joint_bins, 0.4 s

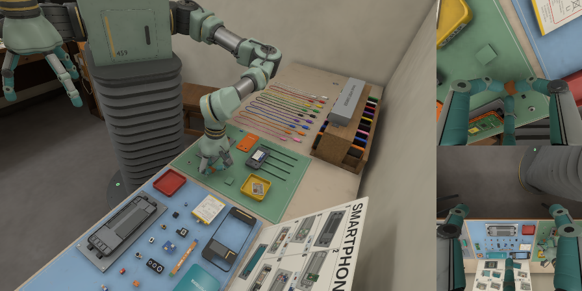R joints 107 48 -74 118 -120 141 110, 390 -229 314, 0 0 -100, 0 100 0, 142, tips 0 -82 147, 71 41 147, -71 41 147. L joints 79 28 -93 94 -131 99 -25, 510 122 22, 0 0 -100, 48 -88 0, 22, tips 0 19 133, 16 -9 133, -17 -10 132. Torso joints 344. Base. Camera 981 -130 584, -66 38 -65, 45 89 6

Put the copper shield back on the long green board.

128 128 128 128 128 128 128 255 128 128 128 128 128 128 128 128 128 130 128 128 128 129 129 127 13 128 128 128 128 128 128 128 128 128 128 128 128 128
